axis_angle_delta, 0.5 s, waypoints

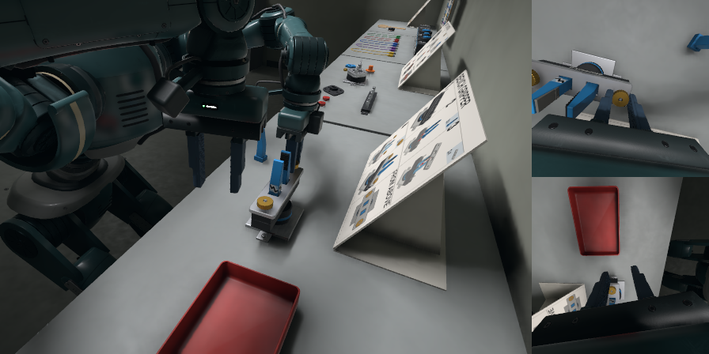R 367 -263 192, 0 -1 -100, -100 -3 0, 38. L 442 -18 96, 0 -1 -100, 17 99 -1, 26. Base. Camera 485 -604 428, -13 83 -54, 98 20 7

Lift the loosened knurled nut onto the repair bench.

right position: 0.0 0.0 0.0
left position: 0.0 0.1 0.0; rotation: 0.00 0.00 1.00 44.6; gripper: 0.0
base: 0.0 0.0 0.0
